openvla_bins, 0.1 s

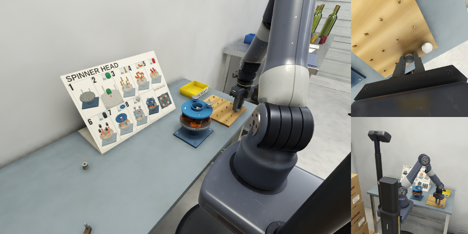R 307 -47 876, -3 80 60, 85 -29 44, 24. Base. Camera 1314, 3 -80 -60

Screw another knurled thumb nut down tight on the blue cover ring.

128 122 123 128 118 121 1 128 128 128
